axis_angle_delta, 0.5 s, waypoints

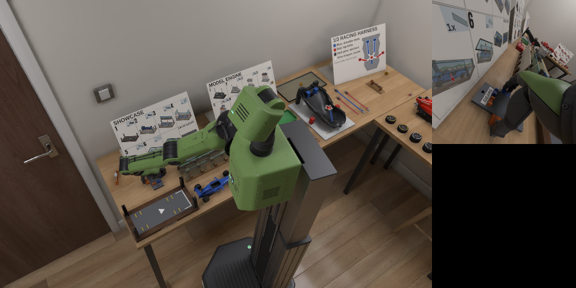R 381 -467 15, -1 0 -100, -97 -24 1, 90, tips 15 -4 124, 24 101 125, 6 101 125, -10 40 66. Base. Camera 362 554 1447, -19 -61 -77, -95 30 0

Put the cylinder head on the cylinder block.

position: 0.0 0.0 0.0; rotation: 0.26 -0.95 -0.18 0.1; gripper: 7.1; thumb: 0.2 4.3 -0.3; index: -0.1 -2.1 0.3; middle: 0.0 -2.1 0.0; ring: 0.0 0.0 -0.3
base: 0.0 0.0 0.0
